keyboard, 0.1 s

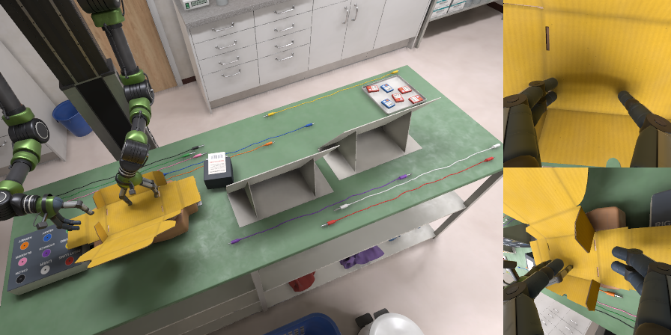R -688 890 462, 56 83 -1, -80 54 -27, 69, tips 0 -43 142, 12 43 144, -12 42 143. L -530 972 588, 7 99 -12, -93 2 -35, 90, tips 0 55 145, 12 -51 147, -12 -53 148. Base. Camera 1078, -8 81 59, 100 9 0

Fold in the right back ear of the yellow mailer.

R> a11 f7 s3 j3 x17 thumb 0 1 2 index 0 -2 2 middle 0 -1 3 L> d4 r1 s6 thumb 0 -3 0 middle 0 1 0
